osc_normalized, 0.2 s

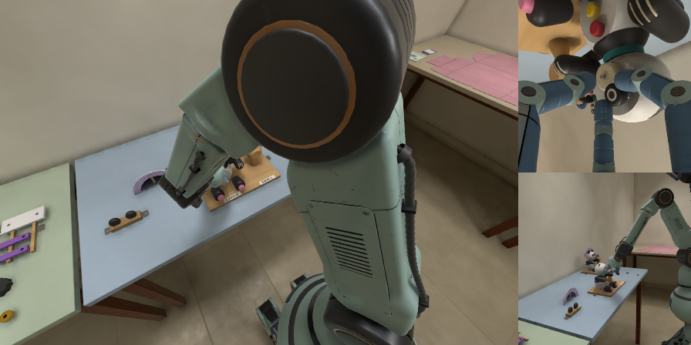R 467 71 165, 60 -43 -68, 80 28 53, 22, tips 0 -18 146, 17 9 146, -18 9 146. Base. Head -31 52. Camera 37 171 675, 53 -32 -79, -51 -86 0

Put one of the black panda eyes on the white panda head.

[0.035, -0.009, 0.009, 0.000, 0.000, 0.014, 0.74, 0.000, 0.000, 0.000, 0.000, 0.000, 0.000, 0.000, 0.000, 0.000, 0.000, 0.000, 0.000, 0.000, 0.000]
